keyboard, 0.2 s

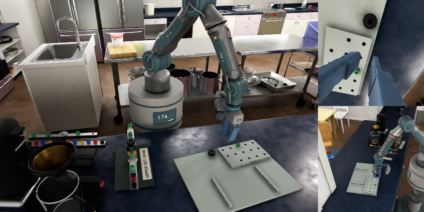R 307 635 781, -1 100 1, -27 -1 96, 23. Base. Camera 720, -1 52 86, 100 1 0

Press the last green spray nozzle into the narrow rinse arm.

> d34 f10 w1
